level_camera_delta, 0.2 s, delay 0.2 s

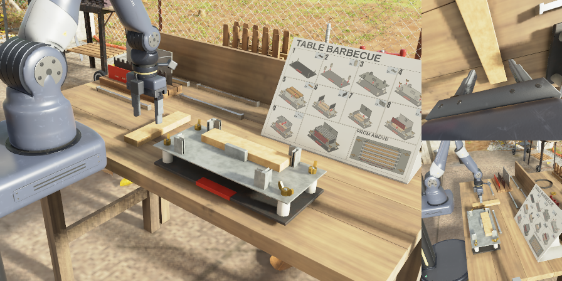R -171 518 1181, 0 100 -1, 79 0 -61, 75. Base. Camera 582, 1 45 89, 100 -2 0

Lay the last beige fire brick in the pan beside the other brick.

R500517500500500500492
